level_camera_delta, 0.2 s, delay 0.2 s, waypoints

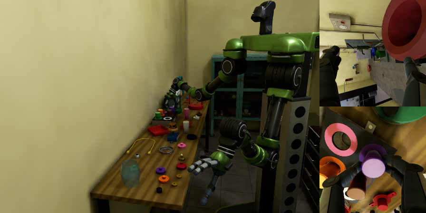R 77 598 1991, 0 100 0, 94 0 33, 36, tips 0 -27 145, 12 26 147, -12 26 147. L 106 458 645, -71 33 -62, 25 94 22, 126, tips 0 75 145, 12 -74 147, -12 -74 147. Base. Camera 690, -1 28 96, 100 5 0

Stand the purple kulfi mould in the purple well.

R500501500500500500505t500497500i500503500m500503500 L500501499500500500500 B500500500
